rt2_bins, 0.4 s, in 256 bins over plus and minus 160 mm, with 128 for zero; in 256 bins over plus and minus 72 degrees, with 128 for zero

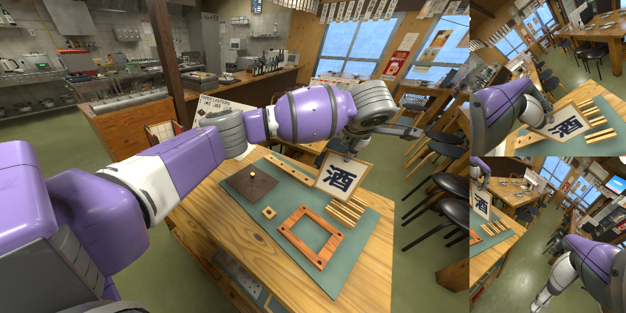R 421 -361 353, 0 0 -100, 100 0 0, 96, tips 15 -12 123, 21 106 124, 4 106 125, -13 107 122. L 649 35 264, 8 0 -100, -100 2 -8, 0, tips 15 -39 124, 24 -51 126, 6 -52 124, -10 -42 56. Base. Head 40 37. Camera 133 56 554, 61 51 -60, 65 -76 0

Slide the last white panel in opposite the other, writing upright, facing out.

0 128 128 128 128 128 128 0 128 128 128 128 128 128 128 128 128 128 128 128 105 195 149 128 128 147 254 128 128 128 128 128 128 128 128 128 128 128 128 128 128 128 128 128
